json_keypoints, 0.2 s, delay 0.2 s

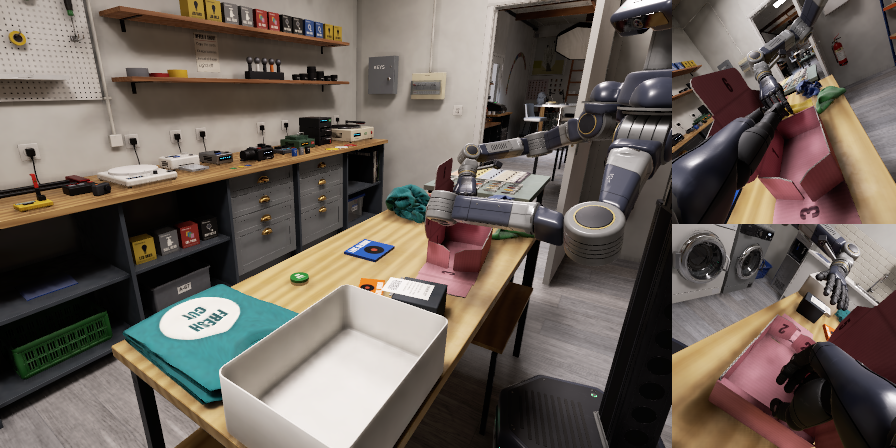R 433 -139 916, -10 11 -99, 3 99 11, 17, tips 15 32 124, 21 66 125, 4 62 125, -12 62 122, -28 64 109. L 442 145 942, -15 -43 -89, -8 90 -42, 29, tips 55 -104 74, 27 -143 97, 4 -153 102, -18 -145 97, -40 -123 85. Base. Camera 384 1221 1336, 36 -87 -33, -93 -38 -1
{"right": {"points": [445.4, -152.7, 1034.3, 432.8, -157.3, 913.7, 433.9, -120.7, 917.8], "thumb": [15.3, 32.4, 124.2], "index": [20.6, 66.0, 125.2], "middle": [3.8, 62.4, 125.4], "ring": [-12.0, 61.9, 121.6], "little": [-27.5, 63.7, 109.2]}, "left": {"points": [459.3, 196.8, 1048.9, 439.7, 167.4, 931.6, 443.6, 123.0, 952.4], "thumb": [55.1, -104.2, 74.1], "index": [26.5, -143.5, 97.0], "middle": [4.5, -153.4, 102.2], "ring": [-17.9, -145.2, 97.2], "little": [-40.2, -122.6, 85.3]}, "base": [0.0, 0.0, 0.000]}

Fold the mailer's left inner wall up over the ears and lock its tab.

{"right": {"points": [438.0, -104.3, 1006.7, 436.2, -117.0, 886.7, 439.9, -91.8, 886.7], "thumb": [15.4, 37.7, 124.3], "index": [20.5, 59.5, 125.2], "middle": [3.8, 54.3, 125.5], "ring": [-12.1, 54.0, 121.6], "little": [-27.6, 55.6, 109.3]}, "left": {"points": [459.3, 197.1, 1048.7, 439.9, 167.5, 931.5, 443.7, 123.6, 952.1], "thumb": [55.2, -104.2, 74.0], "index": [26.6, -143.5, 97.0], "middle": [4.4, -153.1, 102.5], "ring": [-17.9, -145.3, 97.0]}}
